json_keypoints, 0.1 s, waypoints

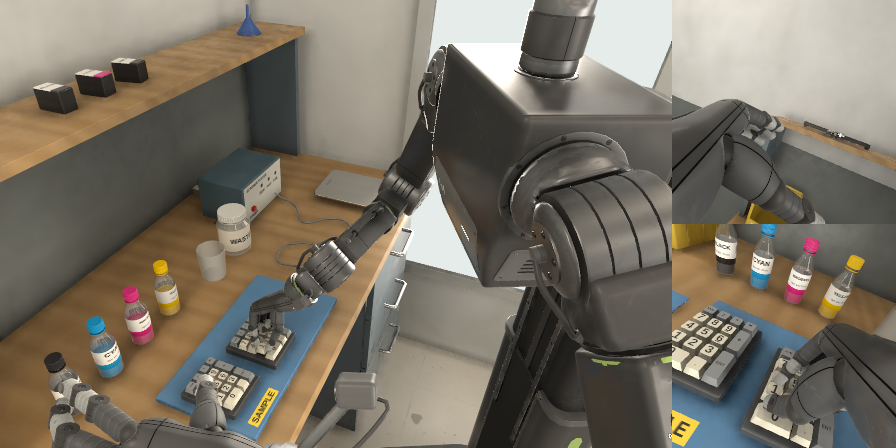R 403 -85 54, 18 35 -92, 89 -46 -1, 5, tips 13 27 105, 13 50 106, 6 37 59, -8 34 53, -18 33 47. L 446 283 423, 51 -82 -26, -82 -38 -42, 81, tips 13 10 103, 18 -89 104, 3 -89 105, -11 -90 102, -24 -88 86. Base. Camera 323 513 732, -7 -82 -57, -100 6 3
{"right": {"points": [381.9, -127.2, 164.6, 392.1, -79.5, 54.3, 413.9, -90.9, 54.1], "thumb": [12.9, 26.5, 104.7], "index": [13.3, 50.3, 106.0], "middle": [5.5, 37.1, 59.4], "ring": [-7.9, 33.6, 52.8], "little": [-18.3, 32.9, 47.4]}, "left": {"points": [384.4, 381.3, 454.9, 404.6, 264.3, 401.9, 487.4, 302.5, 444.4], "thumb": [12.6, 10.3, 103.3], "index": [17.8, -89.0, 104.3], "middle": [3.3, -89.5, 105.3], "ring": [-10.6, -90.1, 102.1], "little": [-23.6, -87.9, 85.8]}, "base": [0.0, 0.0, 0.000]}

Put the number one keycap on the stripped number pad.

{"right": {"points": [381.9, -127.1, 165.0, 390.9, -78.9, 54.6, 415.2, -91.5, 54.5], "thumb": [12.9, 24.3, 104.7], "index": [13.3, 52.8, 106.0], "middle": [5.5, 37.1, 59.3], "ring": [-8.0, 33.6, 53.6], "little": [-18.2, 32.9, 47.3]}, "left": {"points": [384.6, 380.9, 454.9, 404.8, 263.8, 401.8, 487.5, 302.0, 444.5]}, "base": [0.1, -0.1, 0.000]}
